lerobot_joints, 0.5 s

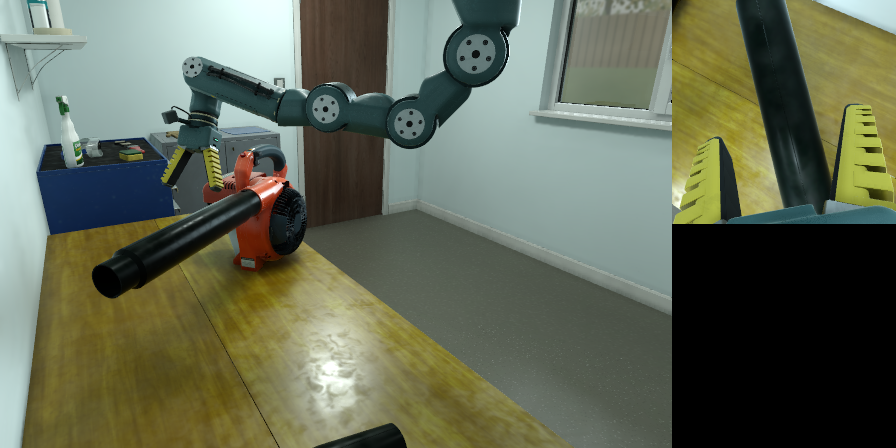R joints -46 41 44 24 27 -105 -78, 360 439 328, -29 33 -90, 75 66 0, 92. Torso joints 479. Camera -619 629 584, 82 -46 -34, -49 -87 0
{"j1.pos": -45.7, "j2.pos": 41.5, "j3.pos": 43.8, "j4.pos": 23.7, "j5.pos": 27.2, "j6.pos": -104.9, "j7.pos": -77.6, "grip.pos": 100, "t1.pos": 479.0}

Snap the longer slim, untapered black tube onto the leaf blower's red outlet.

{"done": true}
